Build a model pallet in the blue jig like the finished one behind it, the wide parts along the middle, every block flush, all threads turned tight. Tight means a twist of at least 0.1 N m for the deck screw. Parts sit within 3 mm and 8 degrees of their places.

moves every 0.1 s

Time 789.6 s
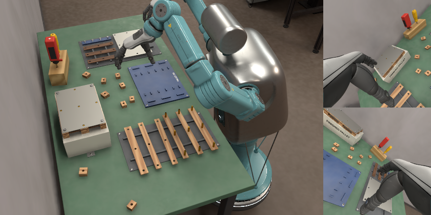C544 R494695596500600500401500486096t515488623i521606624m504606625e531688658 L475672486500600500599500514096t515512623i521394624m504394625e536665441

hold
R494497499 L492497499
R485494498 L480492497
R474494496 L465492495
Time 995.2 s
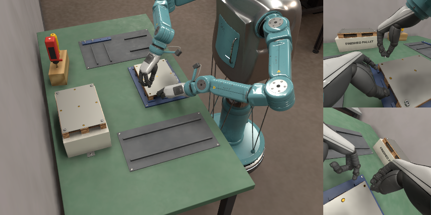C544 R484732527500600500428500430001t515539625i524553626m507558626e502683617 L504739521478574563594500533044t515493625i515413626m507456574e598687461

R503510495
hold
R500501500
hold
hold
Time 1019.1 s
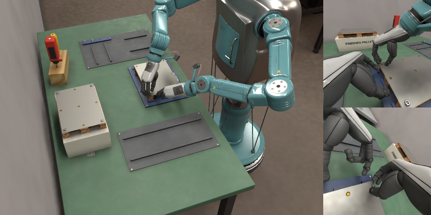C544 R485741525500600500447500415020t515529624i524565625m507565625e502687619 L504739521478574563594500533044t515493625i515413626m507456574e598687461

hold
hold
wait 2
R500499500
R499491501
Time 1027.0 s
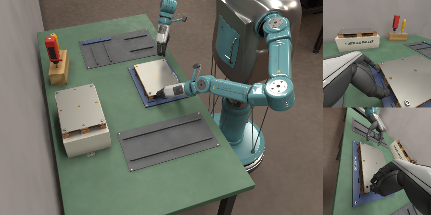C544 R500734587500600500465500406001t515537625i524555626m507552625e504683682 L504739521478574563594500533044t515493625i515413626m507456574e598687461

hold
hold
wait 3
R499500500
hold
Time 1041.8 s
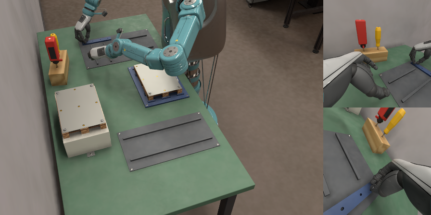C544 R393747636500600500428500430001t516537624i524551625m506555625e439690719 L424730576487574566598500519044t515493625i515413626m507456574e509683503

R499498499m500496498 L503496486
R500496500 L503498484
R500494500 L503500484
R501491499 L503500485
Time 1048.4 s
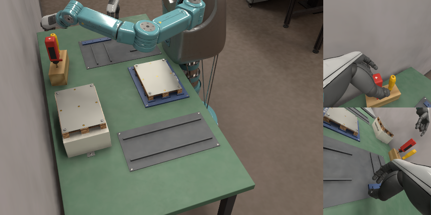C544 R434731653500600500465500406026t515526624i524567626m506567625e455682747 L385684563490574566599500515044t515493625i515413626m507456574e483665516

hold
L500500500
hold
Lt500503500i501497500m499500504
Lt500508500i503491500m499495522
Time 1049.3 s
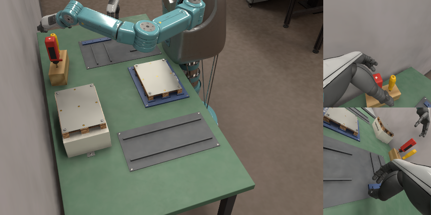C544 R434731652500600500465500406026t515526624i524567626m506567625e455682746 L385684563490574566599500515095t515511623i523398625m504405625e483665516

Lm502482500
hold
hold
hold
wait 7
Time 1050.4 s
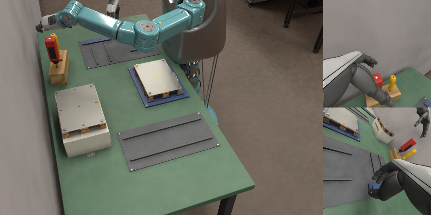C544 R434731652500600500465500406026t515526624i524567626m506567625e455682746 L385684563490574566599500515096t515512623i524394624m506394625e483665516

R499495505 L493503501490501499500t500491501i500507501m500504500
R498490511 L487505502480501497500t500485501i500512501m500510500e482482519
R496488517 L486505504475500496500t500491501i500514500m500513500e479477524
R496488521 L488505504475500496500t500493500i500505500m500512500e482476525
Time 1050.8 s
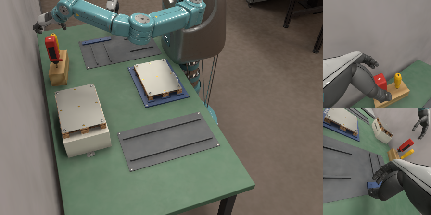C544 R433728657500600500465500406026t515526624i524567626m506567625e458680749 L381686563493588548599500515081t515500624i523406625m506403625e477660523

R496488521 L489505503475500497500t500496500i500503500m500505500e482480526
R496489520 L488505503474500497500t500495500i500502500m501500500
R496492518 L488508503475500496500t500498500i500502500m500501500
R497494515 L488509503477500497500
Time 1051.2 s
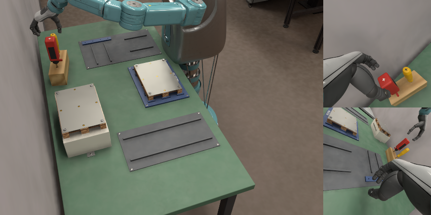C544 R431723665500600500465500406026t515526624i524567626m506567625e465677755 L376689563498599513599500514073t515496624i523410625m507408625e469653535

R498496509 L492507502485500498500
hold
hold
hold
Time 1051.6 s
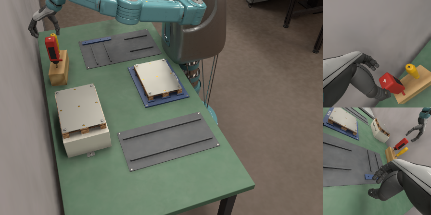C544 R431722667500600500465500406026t515526624i524567626m506567625e467676756 L374691562500600500599500514072t515496624i523410625m506409625e466652540

L502510500500501500500t500496500i500503500m500503500
L503521500500502500500t500494500i500505500m500505500
L502532500t500494500i500505500m500505500
L501537500t500494500i500505500m500505500
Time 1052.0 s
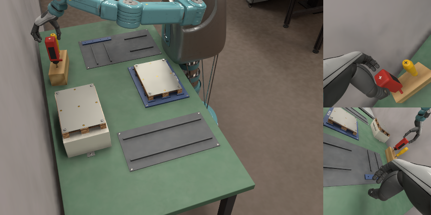C544 R431722667500600500465500406026t515526624i524567626m506567625e467676756 L375698562500600500599500513063t515491624i523414625m506413625e467655538

L500537500t500495500i500505500m500505500e501512495
L500533500t500496500i500505500m500505500e500511497
L500524500t500496500i500505500m500505500
L500515500t500496500i500505500m500505500
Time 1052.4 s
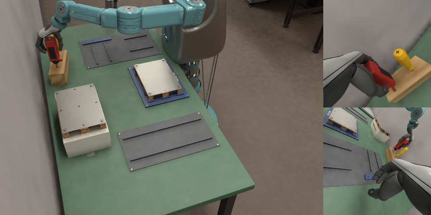C544 R431722667500600500465500406026t515526624i524567626m506567625e467676756 L375712562500600500599500513052t515486624i523420625m506419625e466661536

L500507500t500496500i500505500m500505500
Lt500496500i500505500m500505500
Lt500496500i500505500m500505500
Li500505500m500505500
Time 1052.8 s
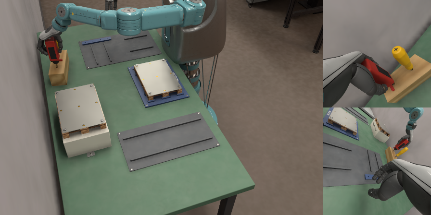C544 R431722667500600500465500406026t515526624i524567626m506567625e467676756 L375714562500600500599500513041t515482624i523426625m506426625e466662536

L500500500t500497500i501500500m500505500
Lt500494499i500503499m500503499
Lt501479496i499510498m500509497
Lt503467490i498517496m500515494
L500495500t503465488i498518496m500517494
L500489500t504464487i498520495m499519493
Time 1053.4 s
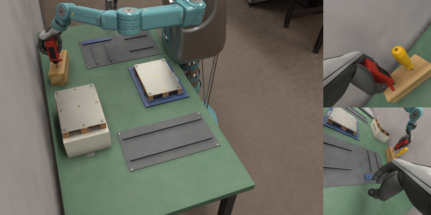C544 R431722667500600500465500406026t515526624i524567626m506567625e467676756 L375713562500600500599500513036t515478624i524428625m507428625e466661536

L500476500
L500467500
L500460500
L502461501
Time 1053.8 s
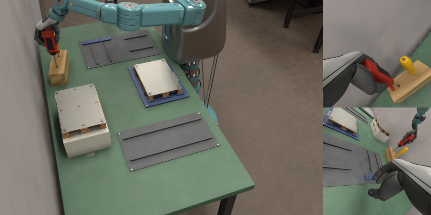C544 R431722667500600500465500406026t515526624i524567626m506567625e467676756 L375699562500600500599500513036t516478624i524428625m506428625e467657537

L509471505500504500500e507485496
L518484508500510500500e512490486
L528496511500518500500e518497475
L533504514500523500500e520504472
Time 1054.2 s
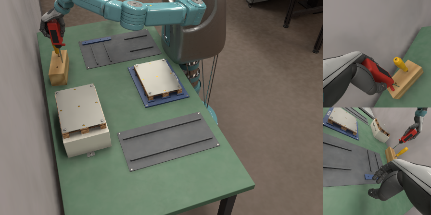C544 R431722667500600500465500406026t515526624i524567626m506567625e467676756 L384694566500600500600500494036t516478624i524428625m506428625e471653532

L531510513500521500500e517508476
L524512511501515500500e512507483
L513508506501508500500
L504503502500503499500
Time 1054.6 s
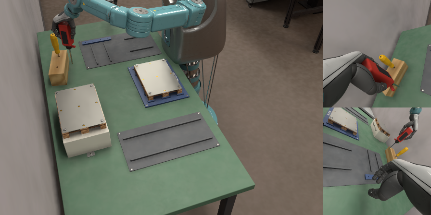C544 R431722667500600500465500406026t515526624i524567626m506567625e467676756 L392698570499600500597501476036t516479624i524428625m506428625e477655524

hold
hold
B499500500
B493500502
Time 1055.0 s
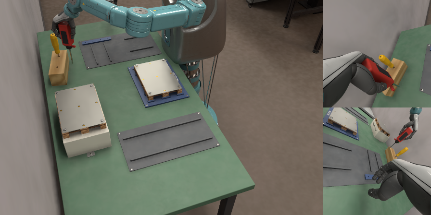C544 R431722667500600500465500406026t515526624i524567626m506567625e467676756 L392698570500600500597500475036t516479624i524428625m506428625e477655524

B483499505
B471497509
B460496513
B451495515
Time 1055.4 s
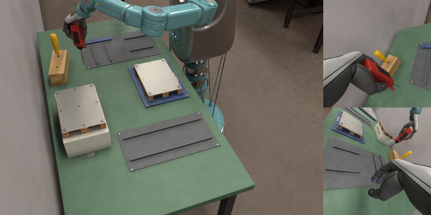C544 R443722668500600500468500405026t515526624i524567626m506567625e475676757 L408699569500600500598500478036t516479624i524428625m506428625e491655526

B444495517
B439494519
B436494520
B436494520
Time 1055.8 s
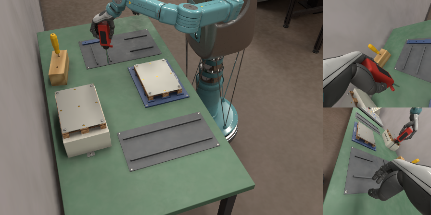C544 R468722670500600500473500404026t515526624i524567626m506567625e493676762 L438698570500600500599500484036t516479624i524428625m506428625e522655531

B439494519
B444494517
B451495515
B460496513
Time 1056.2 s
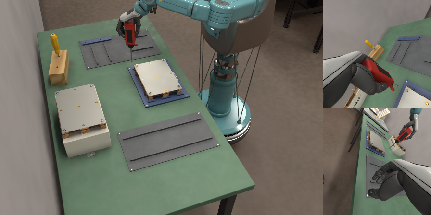C544 R490722674500600500478500402026t515526624i524567626m506567625e511676767 L465698572500600500599500489036t516479624i524428625m506428625e552655538

B471497510
B483498506
B494499502
hold
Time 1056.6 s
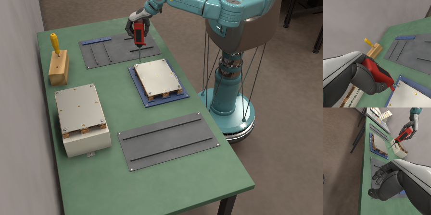C544 R495722675500600500479500402026t515526624i524567626m506567625e517676769 L472698573500600500600500491036t516479624i524428625m506428625e562655541

hold
hold
hold
hold
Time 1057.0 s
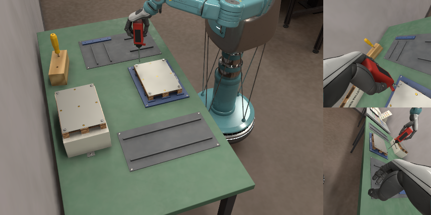C544 R495722675500600500479500402026t515526624i524567626m506567625e516676768 L472698573500600500600500491036t516479624i524428625m506428625e562655541

hold
L497503501
L495506501
L495505501t502464487m500518494
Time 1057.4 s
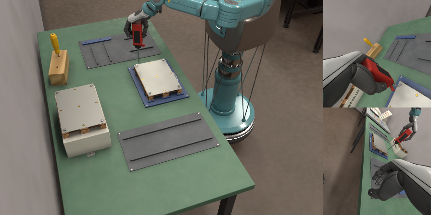C544 R495722675500600500479500402026t515526624i524567626m506567625e516676769 L470700573500600500600500491036t516479624i524428625m506428625e561656542

hold
hold
hold
L498500501
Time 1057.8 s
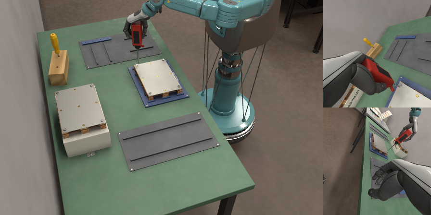C544 R495722675500600500479500402026t515526624i524567626m506567625e516676769 L470700573500600500600500491036t514478624i524428625m507428625e561656542

L494503504
L493505505
L496506503
L499507500
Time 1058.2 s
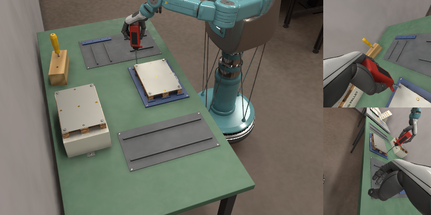C544 R495722675500600500479500402026t515526624i524567626m506567625e516676769 L468703575500600500600500491036t514478624i524428625m507428625e558657543

L500508499t505464487
L500507500
L500506500
L501507500
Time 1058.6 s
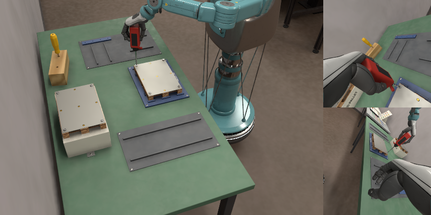C544 R495722675500600500479500402026t515526624i524567626m506567625e516676769 L467705575499600500600501491036t515478624i524428625m507428625e558659543

hold
hold
hold
hold
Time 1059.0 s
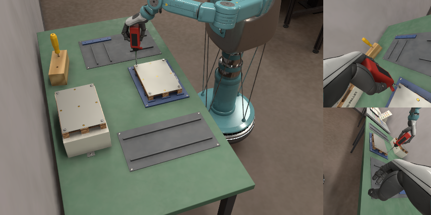C544 R495722675500600500479500402026t515526624i524567626m506567625e516676769 L468705575499600500600501491036t515478624i524428625m507428625e559659543

hold
hold
L500507500
hold
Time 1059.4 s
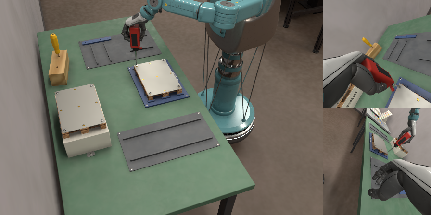C544 R495722675500600500479500402026t515526624i524567626m506567625e516676769 L467705575499600500600501491036t515478624i524428625m507428625e558659543

hold
hold
hold
hold
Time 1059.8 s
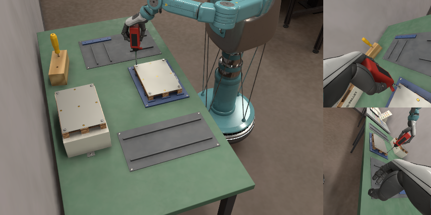C544 R495722675500600500479500402026t515526624i524567626m506567625e516676769 L467705575499600500600501491036t515478624i524428625m507428625e558659543

hold
hold
hold
hold
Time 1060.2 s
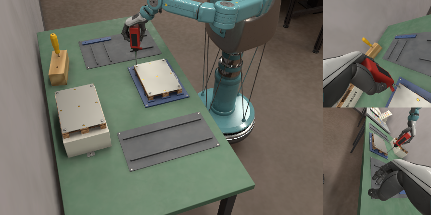C544 R495722675500600500479500402026t515526624i524567626m506567625e516676769 L467705575499600500600501491036t515478624i524428625m507428625e558659543

hold
L501507500
Lt505464486
hold
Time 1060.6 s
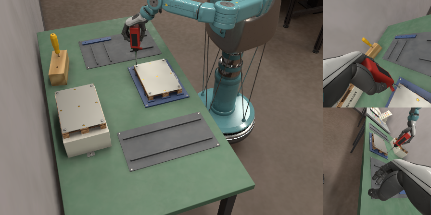C544 R495722675500600500479500402026t515526624i524567626m506567625e516676769 L467705575499600500600501491036t516478624i524428625m507428625e558659543

hold
hold
L501506499
hold
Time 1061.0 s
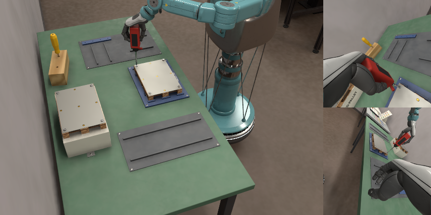C544 R495722675500600500479500402026t515526624i524567626m506567625e516676769 L467705575499600500600501491036t516478624i524428625m507428625e558659543

hold
hold
L501507500
hold
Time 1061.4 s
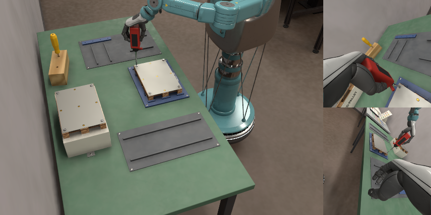C544 R495722675500600500479500402026t515526624i524567626m506567625e516676769 L468705575499600500600501491036t516478624i524428625m507428625e559659543

hold
hold
hold
hold
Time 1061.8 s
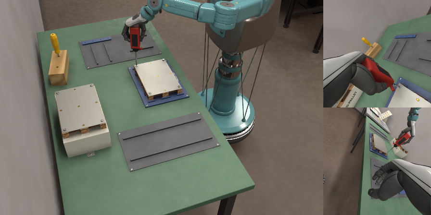C544 R495722675500600500479500402026t515526624i524567626m506567625e516676769 L468706575499600500600501491036t516478624i524428625m507428625e559659543

hold
hold
hold
hold
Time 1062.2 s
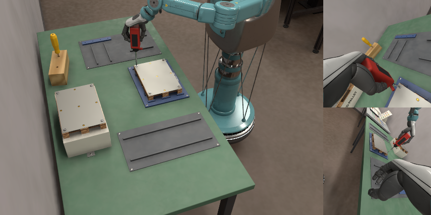C544 R495722675500600500479500402026t515526624i524567626m506567625e516676769 L468706575499600500600501491036t517478624i524428625m507428625e559659543

hold
hold
hold
L500506500
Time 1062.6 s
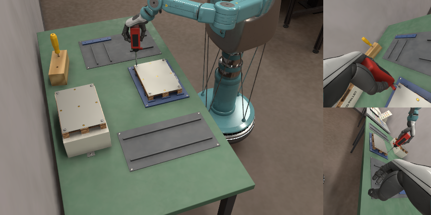C544 R495722675500600500479500402026t515526624i524567626m506567625e516676769 L468706575499600500600501491035t521479624i523427625m506430625e559659543

L500506500500501499500t499464487m499516494
hold
Lt495464487m500514495
hold
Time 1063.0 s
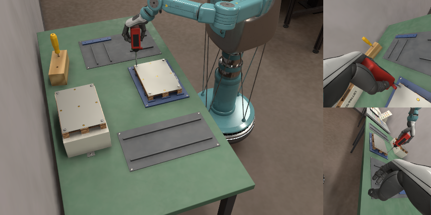C544 R495722675500600500479500402026t515526624i524567626m506567625e516676768 L467706574499600500600501492035t523479624i522427625m506431625e559659543

Lt493463487
hold
Lt490463486
hold
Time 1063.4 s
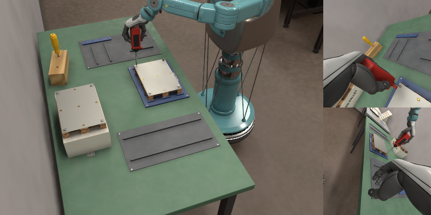C544 R495722675500600500479500402026t515526624i524567626m506567625e516676768 L467706574499600500600501493035t524479624i522427625m506432625e559659543

Lt489463486
hold
Lt487463486m500512495
hold
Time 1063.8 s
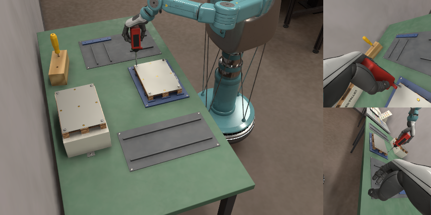C544 R495722675500600500479500402026t515526624i524567626m506567625e516676769 L467706574499600500600501493035t523479624i522427625m505431625e559659543

hold
Lt486463486
hold
Lt485463486i501520494
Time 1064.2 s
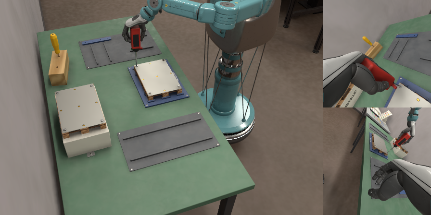C544 R495722675500600500479500402026t515526624i524567626m506567625e516676769 L467706574499600500600501493035t522479624i522427625m505431625e558659543

hold
L501506502t484463485m501513495
hold
hold
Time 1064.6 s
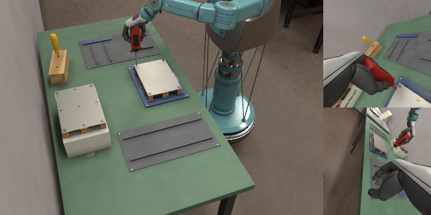C544 R495722675500600500479500402026t515526624i524567626m506567625e516676769 L467706574499600500600501493035t521479624i523427625m506431625e558659543

hold
L501506502500503500500
L501504502500499500500
L501501501500494499500
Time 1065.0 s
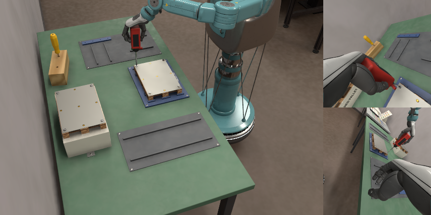C544 R495722675500600500479500402026t515526624i524567626m506567625e516676769 L468706574499600500600501498036t520479624i523427625m506430625e559659543

L500501501499489499500
L500500501499486500500t487464486i499520495
L501500501500485500500
L500500500500486500500
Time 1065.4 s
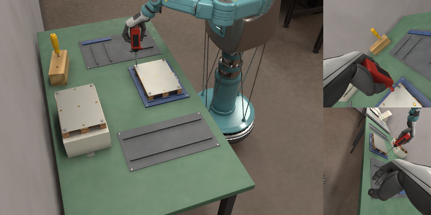C544 R495722675500600500479500402026t515526624i524567626m506567625e516676769 L468706575499600500598501521036t511478624i524428625m507427625e557657545

L500500500500492500500t493465487i499518496m500518494
Lt496466488i498517496
hold
Lt499465488m498518494
L501500500500501499500
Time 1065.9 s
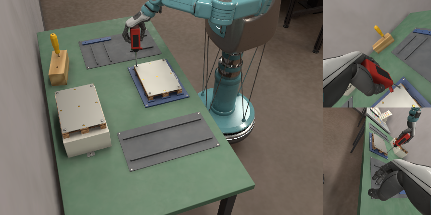C544 R495722675500600500479500402026t515526624i524567626m506567625e516676769 L467706575499600500596501526036t509478624i525429625m507427625e556656546

L501500500500495499500t500465488
L501500500500489499500e496494506
L501500500499488499500t503466488m499519493
L501499500499490499500
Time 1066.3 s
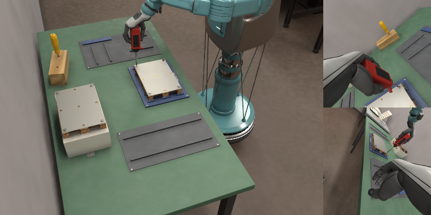C544 R495722675500600500479500402026t515526624i524567626m506567625e516676769 L467706575499600500592501540035t506478623i525430625m508426625e555655548

L501498500500493499500t507466488m498520493
L501497500500495499500
L501495500500497499500t508465488
L500493501500498499500
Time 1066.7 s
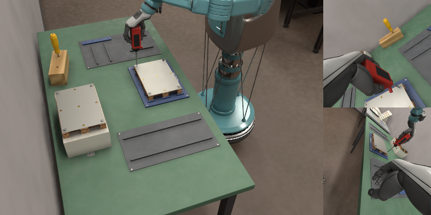C544 R495722675500600500479500402026t515526624i524567626m506567625e516676768 L468705575499600500589501546035t507478623i525430625m508427626e554654549

L500494501t509465488
hold
hold
Lt509464488i497517495
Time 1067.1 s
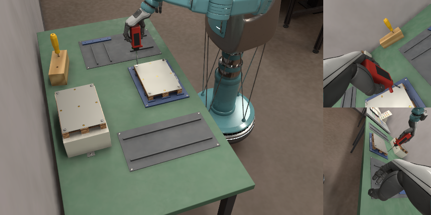C544 R495722675500600500479500402026t515526624i524567626m506567625e516676769 L468704575500600500588500547035t509478624i525429625m508427625e553653550

L502497500500501500500
L507490502500506500500t510464487
L514484505500512500500
L522485508500519500500
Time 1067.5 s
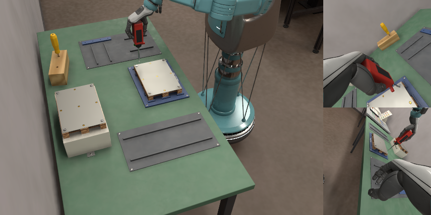C544 R495722675500600500479500402026t515526624i524567626m506567625e516676769 L472700577500600500593500536036t513479624i524429625m507428625e556652547

L526492509500524499500e525499479
L526496509501527499500e524502480
L525498509501528499500e522505482
L524499509500528499500t507463487e521507484
